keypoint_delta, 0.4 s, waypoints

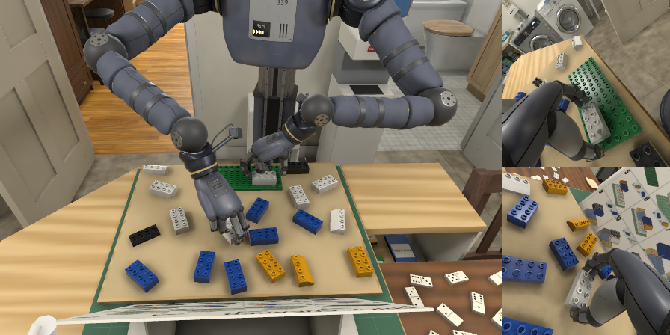R -41 570 468, 0 100 0, 62 0 -79, 58, tips 15 10 124, 24 83 125, 6 83 125, -10 40 64, -21 39 58. L 48 565 651, 0 100 0, 100 0 1, 74, tips 14 -2 124, 23 -90 125, 7 -91 125, -10 -41 60, -21 -40 54. Base. Camera 618, 1 65 76, 100 -2 0

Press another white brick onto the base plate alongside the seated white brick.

R525469573494500467499499517t503542489i498478497m499479495r500500496l501500497 L557480496489500466510500533t501498500i500500500m500501500r500500504l500500504 B500500500
